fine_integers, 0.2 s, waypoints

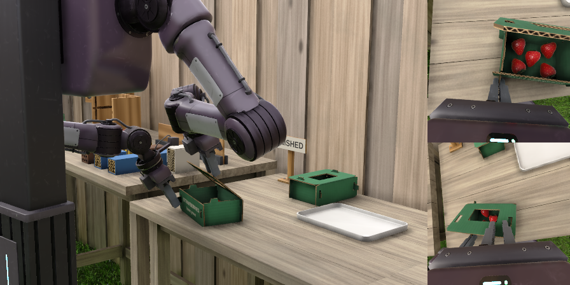R 350 -99 142, 47 2 -88, -31 -93 -19, 16. L 354 42 28, 46 -20 -86, -40 -92 0, 2. Base. Camera -759 -1068 480, 74 65 -18, 66 -75 0
35009,-9897,14170,-28986,5351,-7127,1596,35392,4223,2808,28715,-5927,7753,189,0,0,0

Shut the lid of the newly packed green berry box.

33273,-9035,11657,-28979,5320,-7019,1598,35452,4212,2833,28739,-5843,7762,47,-23,-8,0
